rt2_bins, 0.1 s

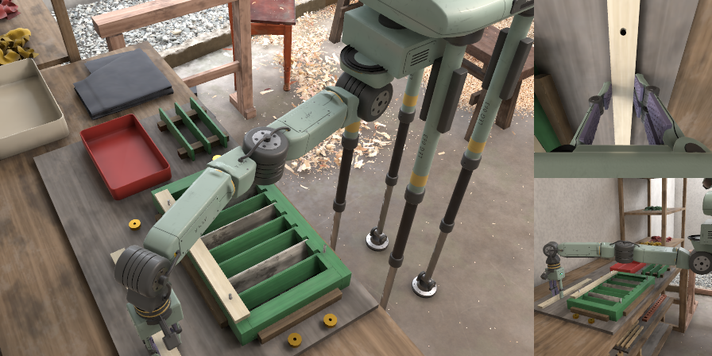R 906 229 39, 0 0 -100, 100 -3 0, 33. Base. Camera 1007 747 981, -39 -59 -71, -83 56 0

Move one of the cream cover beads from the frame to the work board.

0 128 128 128 129 127 128 148 128 128 128
